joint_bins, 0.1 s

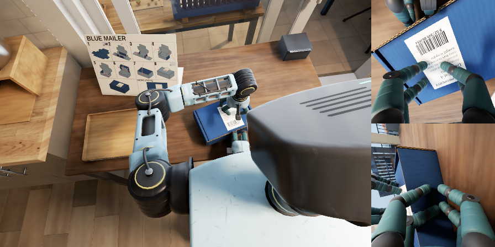R joints 28 19 -104 112 -34 -103 -78, 321 -19 41, 85 -7 -52, -51 4 -86, 10, tips 19 -11 130, 19 16 131, -19 19 131, -19 5 120. L joints 66 16 -86 96 63 -90 -18, 415 -7 97, 7 2 -100, 14 99 3, 21, tips 18 20 129, 19 -17 129, -19 -17 129, -19 56 131. Torso joints 729. Base. Camera 29 131 859, 40 9 -91, -1 -99 -10

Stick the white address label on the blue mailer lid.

124 130 123 134 125 124 127 70 128 127 128 128 128 128 128 128 128 128 124 128 135 126 127 122 126 126 114 14 128 128 128 128 128 128 128 128 128 128 128 128 128 128 128 128
